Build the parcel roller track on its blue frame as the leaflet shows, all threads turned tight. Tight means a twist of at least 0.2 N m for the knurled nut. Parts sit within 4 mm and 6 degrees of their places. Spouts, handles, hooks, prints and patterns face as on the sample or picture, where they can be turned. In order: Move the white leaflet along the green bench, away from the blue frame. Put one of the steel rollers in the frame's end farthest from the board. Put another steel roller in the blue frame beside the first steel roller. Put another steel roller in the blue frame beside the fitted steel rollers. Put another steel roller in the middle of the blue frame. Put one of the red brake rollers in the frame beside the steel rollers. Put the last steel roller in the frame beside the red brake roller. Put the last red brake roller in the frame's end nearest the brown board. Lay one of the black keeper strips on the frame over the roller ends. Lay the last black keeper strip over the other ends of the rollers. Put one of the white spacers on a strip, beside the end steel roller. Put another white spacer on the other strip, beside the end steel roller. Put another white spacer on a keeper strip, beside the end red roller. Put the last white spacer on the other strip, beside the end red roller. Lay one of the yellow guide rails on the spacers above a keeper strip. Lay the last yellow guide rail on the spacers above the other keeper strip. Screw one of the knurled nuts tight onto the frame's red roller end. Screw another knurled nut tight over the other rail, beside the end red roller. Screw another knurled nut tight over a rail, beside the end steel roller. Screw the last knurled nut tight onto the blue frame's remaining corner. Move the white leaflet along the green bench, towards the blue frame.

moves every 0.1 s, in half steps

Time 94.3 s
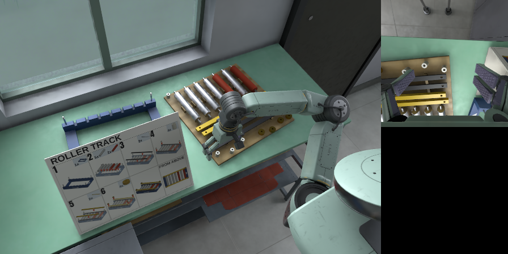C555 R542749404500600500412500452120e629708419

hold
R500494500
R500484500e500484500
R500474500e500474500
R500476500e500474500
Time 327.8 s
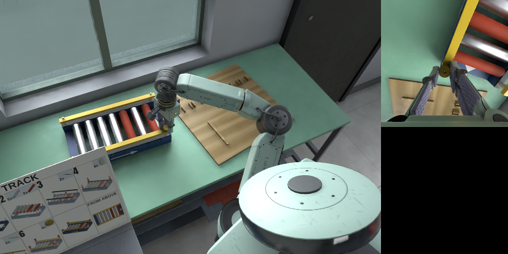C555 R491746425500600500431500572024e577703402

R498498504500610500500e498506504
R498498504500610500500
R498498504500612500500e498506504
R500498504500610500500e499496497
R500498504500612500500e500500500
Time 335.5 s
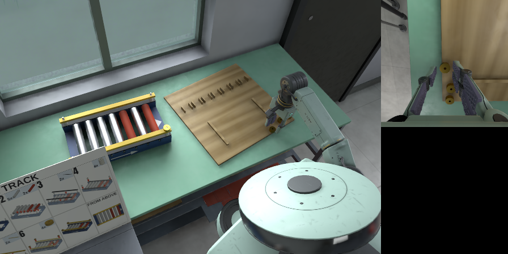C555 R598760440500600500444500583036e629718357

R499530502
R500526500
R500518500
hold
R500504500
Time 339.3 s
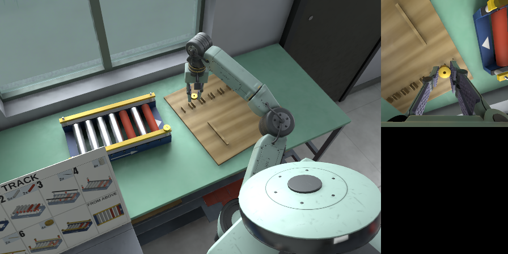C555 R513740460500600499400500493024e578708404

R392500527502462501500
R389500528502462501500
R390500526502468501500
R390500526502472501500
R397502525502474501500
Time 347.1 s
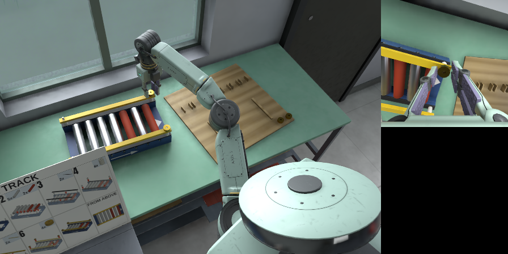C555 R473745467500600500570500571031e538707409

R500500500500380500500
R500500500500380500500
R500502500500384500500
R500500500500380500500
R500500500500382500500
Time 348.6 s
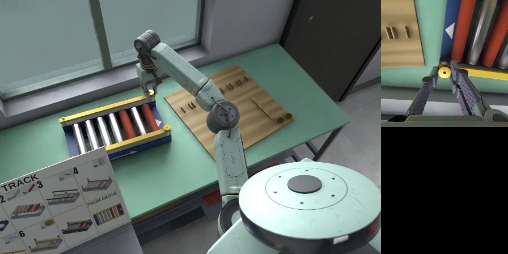C555 R473746467500600500414500449025e538712410

R500502500500578500500
R500502500500610500500
R499502502500618500500
R501502503500616500500
R501502503500616500500
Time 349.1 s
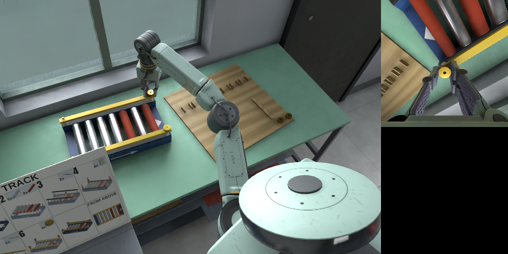C555 R473746467500600500404500529024e538711410

R501502503500614500500
R501502503500614500500
R501502503500616500500
R501500503500616500500
R501500503500618500500
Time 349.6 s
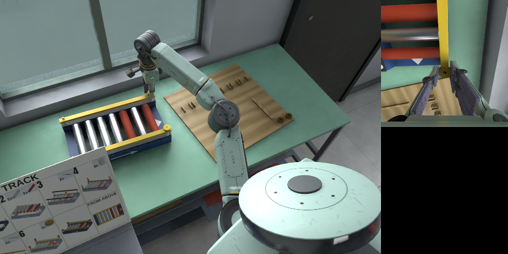C555 R472746467500600500474500597024e538709410

R502500501500616500500
R502500501500616500500
R504500502498616499500
R504500502498614499500
R504500502498616499500
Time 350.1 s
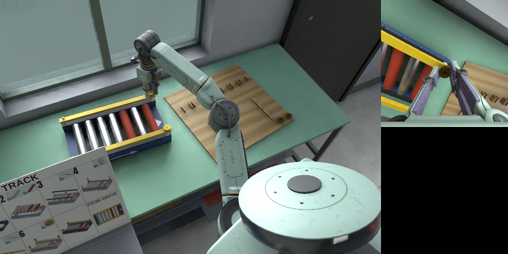C555 R472746467500600500568500573024e538708409

R502500501500616500500
R502500501500618500500
R502500501498616499500
R503500499498614499500
R503500499500616500500
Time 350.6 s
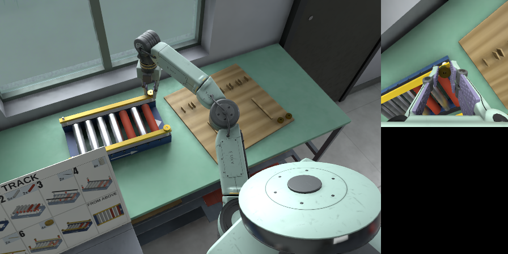C555 R472746467500600500598500480024e538706408

R503500499500616500500
R503500499498616499500e497484492
R503500499498618499500
R501500498500616500500
R500500500499614497500
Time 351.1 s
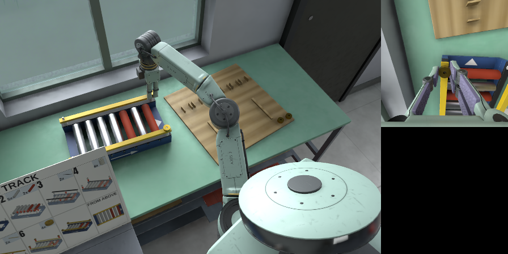C555 R473746467499600500534500406024e538702406

R500500500498616499500
R500500500500608500500
R500500500500570500500
R500500500500528500500
hold
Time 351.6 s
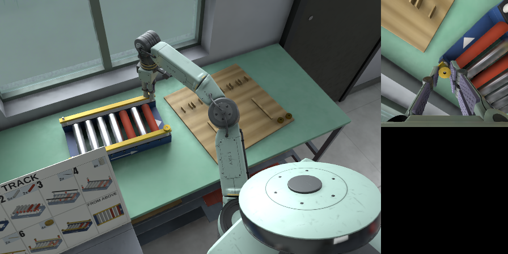C555 R473746467500600500463500407024e537700405

hold
R500500500500484500510
R500500500500464500507
R500500500500430500500
R500500500500400500500
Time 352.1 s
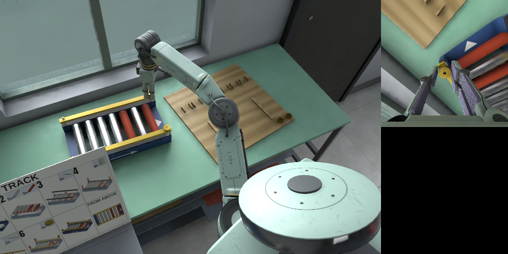C555 R473746467500600500487500401031e537701406

R500500500500386500500
R500500500500382500500
R500500500502382501500
R500500500502382501500
R500500500500382500500
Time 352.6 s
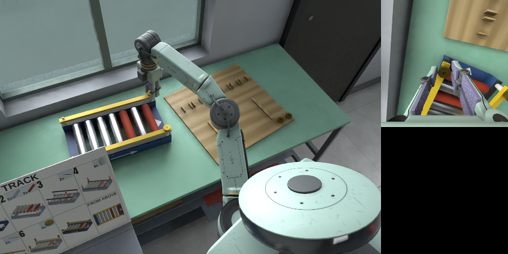C555 R473746467500600500579500438031e538704407

R498500499500382500500
R498500499500382500500
R500500500500380500500
R500500500500380500500
R500502500500382500500
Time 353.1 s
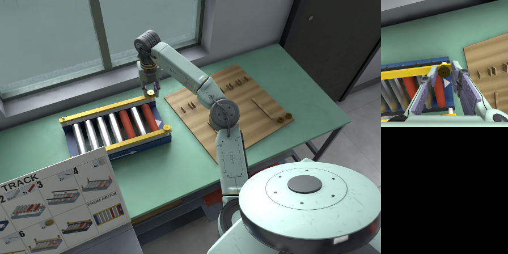C555 R473746467500600500593500536031e538706408

R500500500500382500500
R500500500500382500500
R500500500500380500500
R500500500500380500500
R500500500499382502500
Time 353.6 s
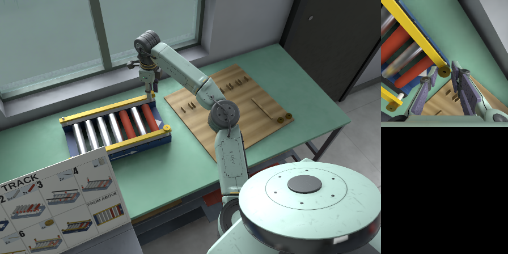C555 R473746467500600500515500599031e538709409

R500500500499382502500
R500500500500380500500
R500500500502382501500
R500500500502382501500
R502500501500384500500
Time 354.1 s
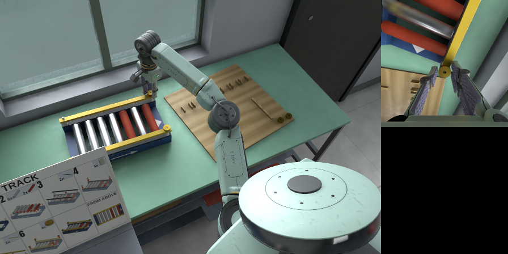C555 R473746467500600500422500563031e538710410

R500500500500382500500
R498502499500382500500
R500500500500380500500
R500500500500388500483
R500500500500412500500
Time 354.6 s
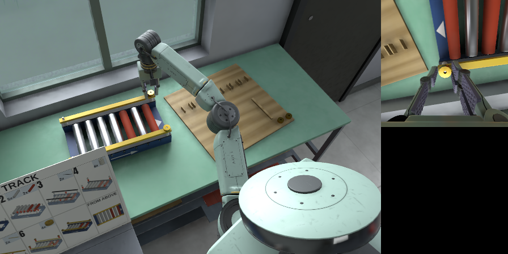C555 R473746467500600500406500466031e538712410

R500502500500450500500
R500502500500518500500
R500502500500578500500
R500502500500608500500
R500502500500614500500
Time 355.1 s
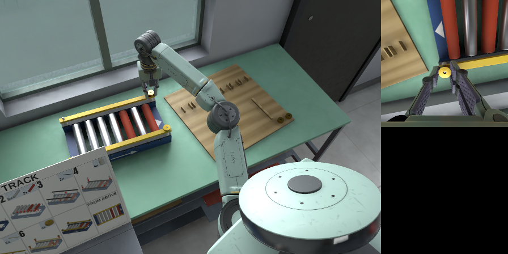C555 R473746467500600500401500488024e538712410

R499502502500616500500
R499502502500616500500
R501500503500616500500
R501500503498614499500
R501500503498616499500
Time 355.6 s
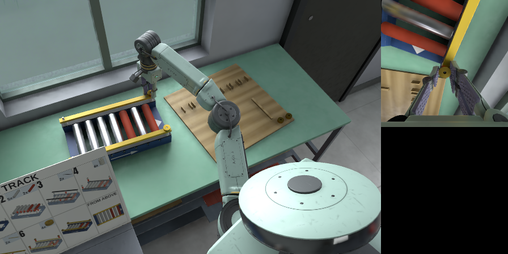C555 R473746467500600500438500578024e538710410

R501500503501616498500
R501500503501616498500
R501500503501618498500
R502500501500616500500
R502500501500618500500
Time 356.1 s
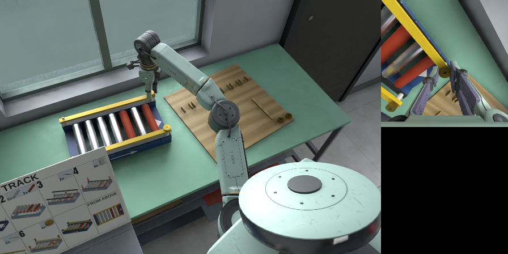C555 R472746467500600500533500594024e538709409

R504500502498618499500
R504500502498616499500
R504500502498614499500
R502500501500614500500
R502500501500618500500
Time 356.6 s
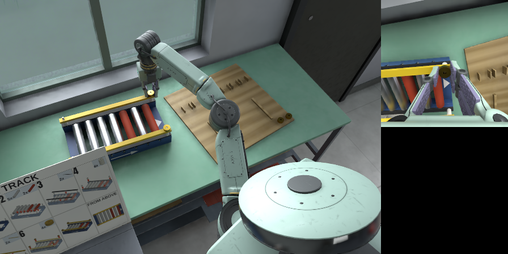C555 R472746467500600500598500520024e538707409

R502500501498616499500
R503500499498616499500e499484493
R503500499498616499500
R503500499501616498500
R503500499499616497500
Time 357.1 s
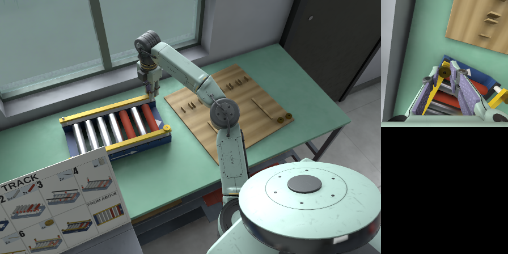C555 R473746467500600500568500427024e538703407

R503500499498616499500
R503500499498618499500
R501500498498616499500
R500500500498606499500
R500500500500572500500
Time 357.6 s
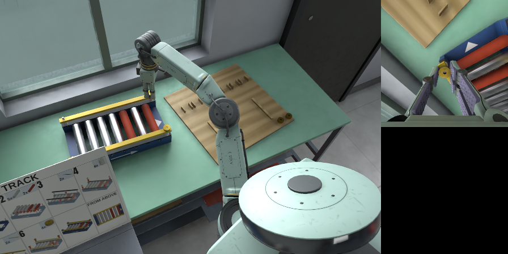C555 R473746467500600500475500403024e538701406

R500500500500528500500
hold
hold
R500500500500484500510
R500500500500464500507
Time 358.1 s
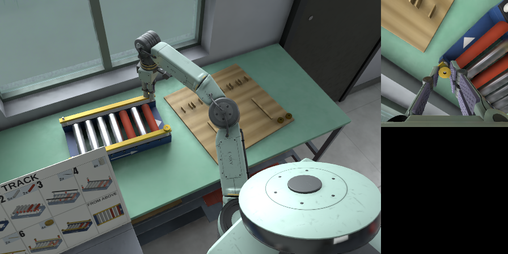C555 R473746467500600500464500407024e538701406

R500500500500430500500
R500498500500400500500
R500500500500384500500
R500500500500382500500
R500502500502382501500
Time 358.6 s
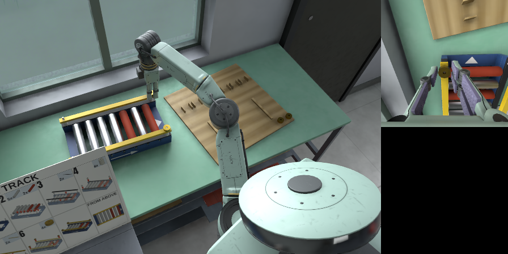C555 R473746467500600500546500411031e538703407

R500500500502380501500
R500500500500382500500
R500500500500382500500
R498500499500382500500
R500500500502382501500
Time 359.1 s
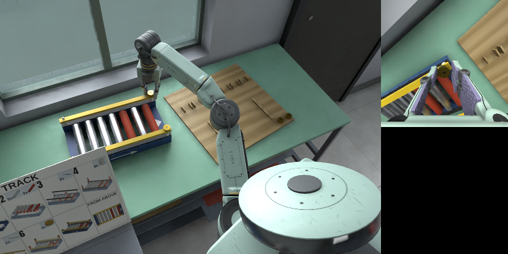C555 R473746467500600500599500485031e538706408

R500500500500380500500
R500502500500384500500
R500500500500380500500
R500500500502380501500
R500500500500380500500
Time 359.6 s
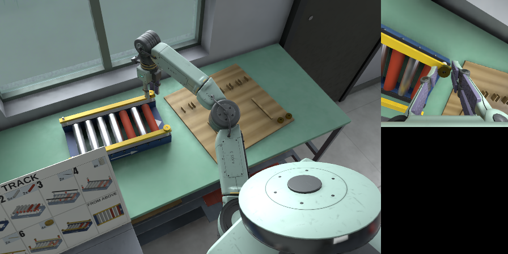C555 R473746467500600500554500584031e538708409

R500500500500380500500
R500500500500382500500
R500500500500382500500
R500500500500382500500
R500500500500382500500
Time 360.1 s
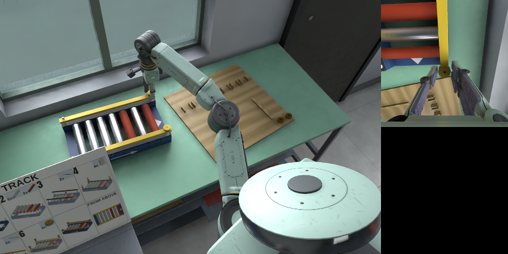C555 R473746467500600500455500589031e538710410

R500500500500380500500
R500500500500382500500
R498500499500382500500
R500500500500382500500
R500500500500382500500
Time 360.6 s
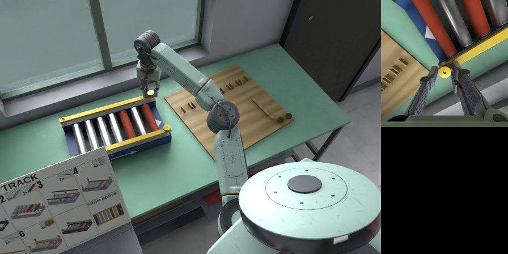C555 R473746467500600500400500506031e538712410

R500500500500386500483
R500502500500412500500
R500502500500450500500
R500502500500518500500
R500502500500576500500
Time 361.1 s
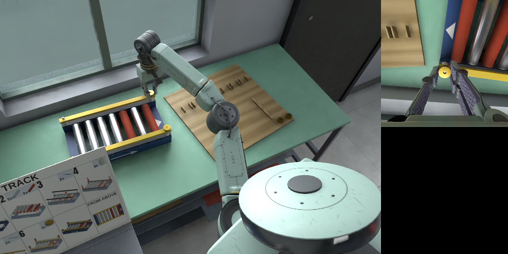C555 R473746467500600500412500452024e538712411

R500502500500610500500
R500502500500618500500
R500500500500616500500
R499500502500614500500
R499500502500616500500
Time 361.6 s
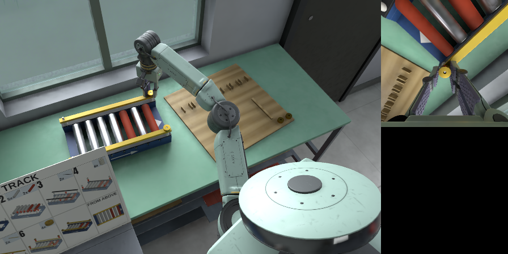C555 R473746467500600500412500547024e538711410

R501500503500616500500
R501500503500618500500
R501500503500616500500
R501500503500616500500
R501500503500616500500
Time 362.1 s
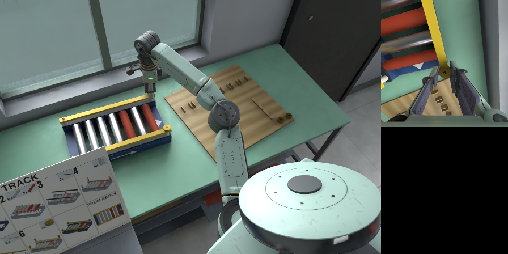C555 R472746467500600500494500600024e538710410

R501500503500618500500
R502500501498616499500
R502500501498614499500
R502500501498616499500
R504500502500618500500
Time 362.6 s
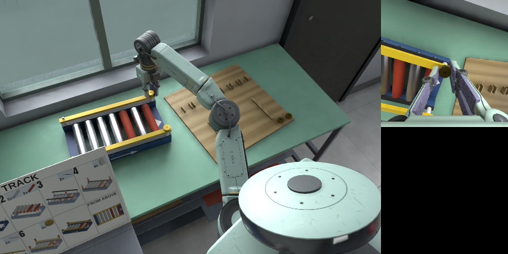C555 R472746467500600500582500558024e538708409

R504500502500618500500
R504500502498618499500
R502500501498614499500
R502500501498614499500
R503500499500616500500e500482494
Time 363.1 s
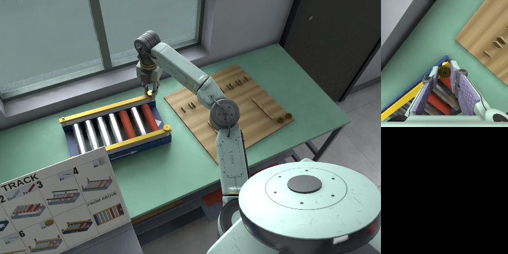C555 R472746467500600500592500461024e538706408

R503500499501618498500
R503500499499616497500
R503500499498614499500
R503500499498616499500
R503500499498618499500
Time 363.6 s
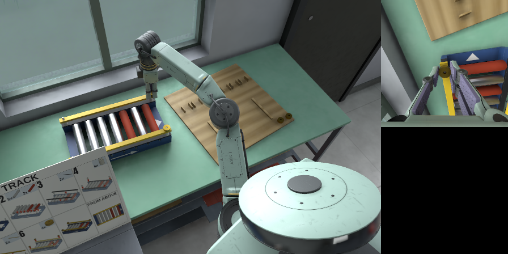C555 R473746467500600500525500403024e538702406

R501500498498610499500
R500498500498570499500
hold
hold
R500498500500500500500
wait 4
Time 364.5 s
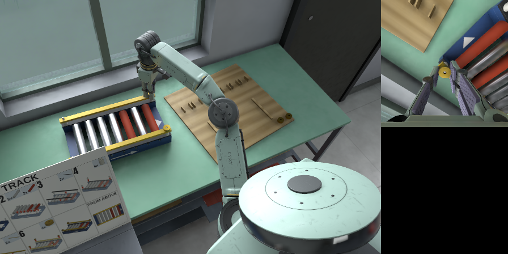C555 R473746467500600500463500407024e537701406

R500498500500484500510
R500498500500464500507
R500498500500432500500
R500500500500406500500
R500502500500390500500
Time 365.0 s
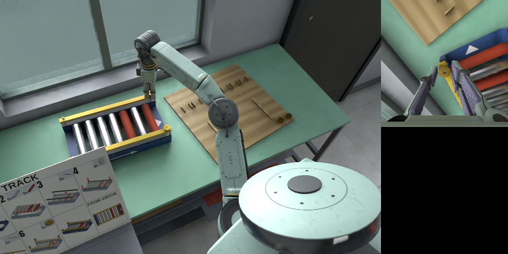C555 R473746467500600500505500400031e537702406

R500502500500386500500
R500502500500386500500
R500500500502386501500
R500500500500386500500
R500500500500386500500
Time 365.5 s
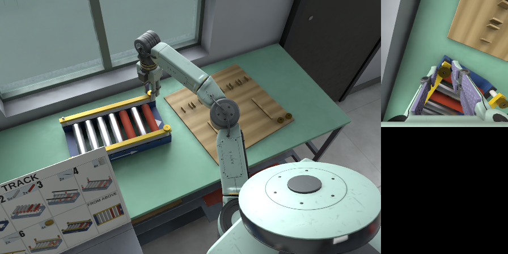C555 R473746467500600500581500442031e538705408

R498500499500386500500
R500500500500388500500
R501500498500386500500
R500502500500388500500
R500500500499388502500
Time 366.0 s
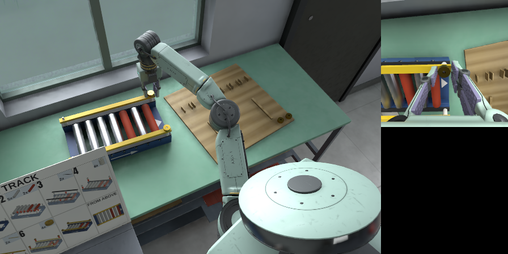C555 R473746467500600500593500537031e538707409

R500500500499388502500
R500500500500388500500
R500500500502388501500
R500500500502386501500
R500500500500388500500
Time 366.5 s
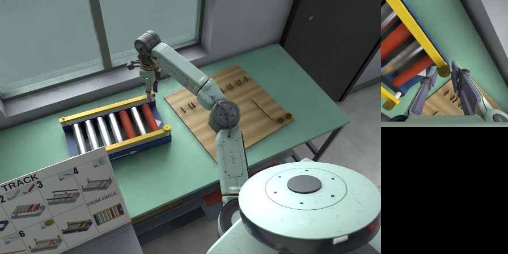C555 R473746467500600500510500599031e539709409

R500500500500386500500
R500500500500386500500
R500500500500388500500
R500500500500388500500
R500500500500388500500
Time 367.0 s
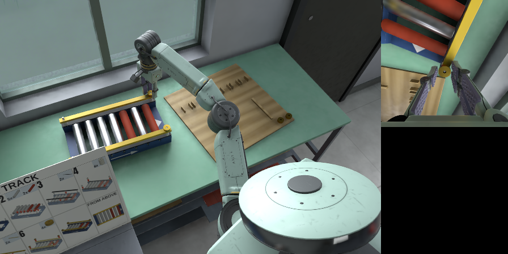C555 R473746467500600500421500562031e538711410

R500500500500388500500
R500500500500388500500
R500500500502392501483
R500500500502416501500
R500500500500452500500
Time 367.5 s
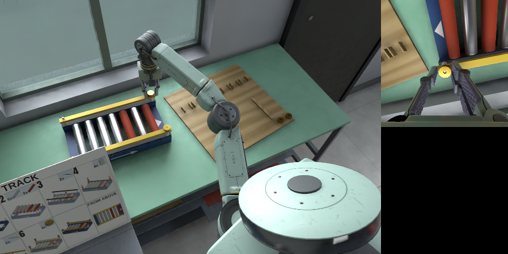C555 R473746467500600500403500475031e538712411

R500502500498516499500
R500502500500572500500
R500500500500602500500
R502500501500610500500
R502500501500610500500
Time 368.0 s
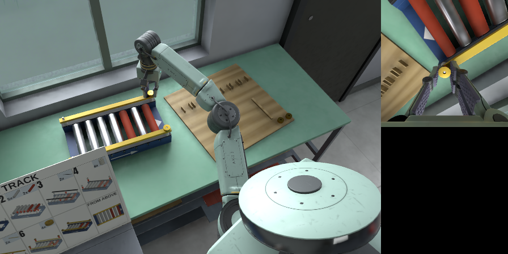C555 R473746467500600500402500520024e538712410

R502500501501610498500
R502500501498608499500
R502500501498612499500
R502500501498612499500
R502500501499612497500
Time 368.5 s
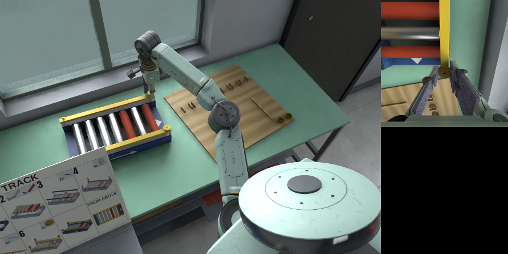C555 R472746467499600500461500592024e539710410

R502498501499610497500
R502498501498612499500
R502498501500608500500
R502498501498612499500
R502498501498612499500
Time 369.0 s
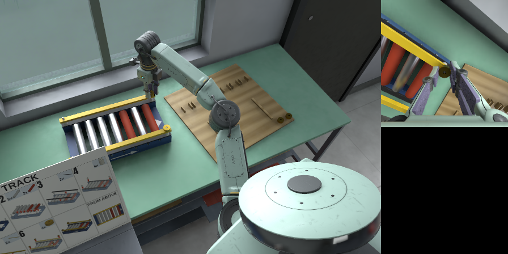C555 R472746467500600500561500579024e538708409

R502498501500612500500
R502498501500610500500
R502498501500610500500
R502498501500610500500
R502498501500612500500
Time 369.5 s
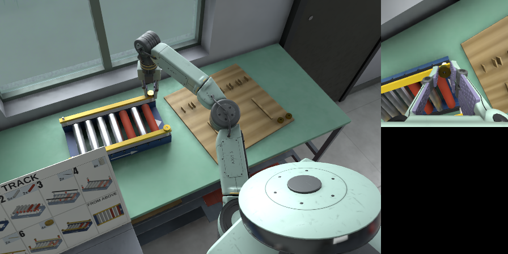C555 R473746467500600500600500505024e538706408

R502498501498612499500
R502498501500612500500
R502498501500614500500
R503498499500604500500
R501498498498566499500
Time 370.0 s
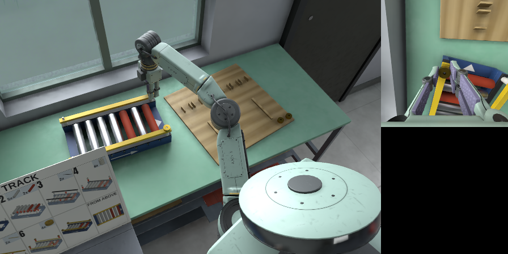C555 R473746467500600500554500416025e539704407

R500498500498530499500
hold
hold
R501498498500546500500e498488495
R501498498501590498500
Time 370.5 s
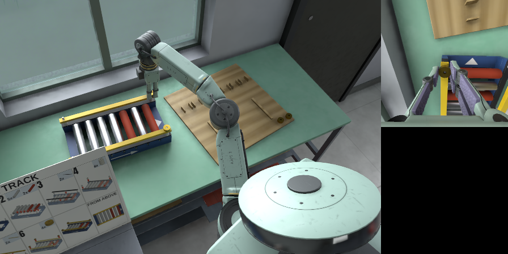C555 R473746467500600500541500409024e538703407

R501498498501616498500
R500498500500610500500
R499498502499574502500
hold
hold
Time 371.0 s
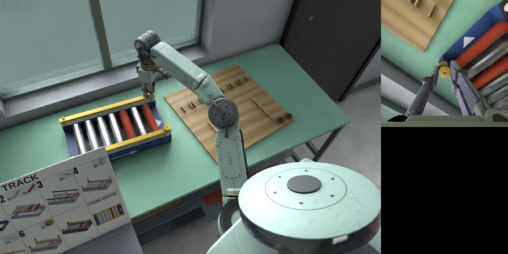C555 R473746467500600500464500407024e537701406

hold
R501498498500504500512
R501498498500508500500
R501496498
R500494500501494498500
